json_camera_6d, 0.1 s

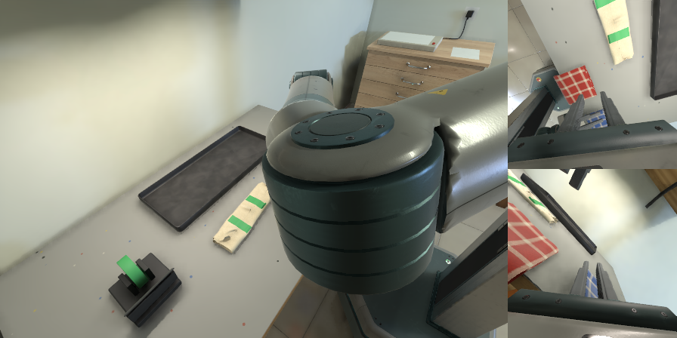R 284 -17 822, -81 -31 50, 38 -92 5, 19. L 160 0 666, 20 57 80, -68 -50 53, 40. Base. Camera 1378, -5 -74 -67
{"right": {"position": [0.284, -0.017, 0.822], "rotation": [-0.442, -0.230, -0.867, 0.384, -0.922, 0.049], "gripper": 0.019}, "left": {"position": [0.160, 0.000, 0.666], "rotation": [-0.701, 0.652, -0.289, -0.684, -0.499, 0.533], "gripper": 0.040}, "base": [0.000, 0.000, 0.000]}

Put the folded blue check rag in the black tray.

{"right": {"position": [0.286, -0.023, 0.793], "rotation": [-0.419, -0.280, -0.864, 0.381, -0.918, 0.112], "gripper": 0.019}, "left": {"position": [0.160, -0.001, 0.666], "rotation": [-0.701, 0.652, -0.289, -0.683, -0.499, 0.533], "gripper": 0.040}, "base": [0.000, 0.000, 0.000]}
